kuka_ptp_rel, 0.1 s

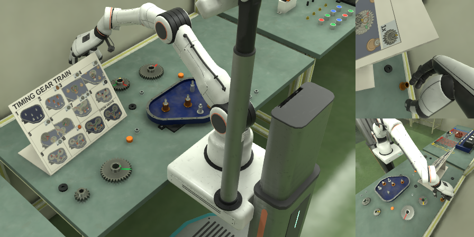R joints 8 52 65 27 46 -98, 855 -22 110, 16 -16 -97, 66 75 -2, 41, tips 21 35 177, 34 97 178, 9 97 178, -14 57 94, -30 56 85. Torso joints 540. Base. Camera -569 937 1322, 51 -54 -67, -73 -68 0

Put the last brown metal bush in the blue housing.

PTP_REL {A1 -0.13, A2 4.32, A3 -6.34, A4 -1.26, A5 4.73, A6 -4.59}
GRIP(41.1)
